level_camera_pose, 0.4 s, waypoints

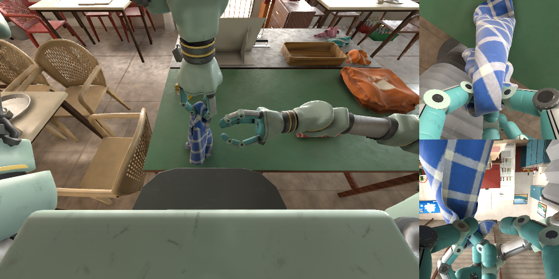R 43 317 234, -99 12 -3, -4 -52 -85, 28, tips 0 -22 147, 19 11 146, -19 11 147. L -21 286 264, 0 100 0, 42 0 91, 1, tips 0 10 142, 7 -3 141, -8 -2 142. Base. Head 0 58. Camera 1390, 0 85 53, 100 0 0
R511579309401512497496448415028t500500500i500500500m500500500 L495571316500600500542500591001t500500500i500500500m500500500 B500500500 E500500

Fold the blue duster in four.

R504579309400491496508447415028i499500500m501499500 L495571316500600500542500591020t500479486i474514477m527513477 E499499
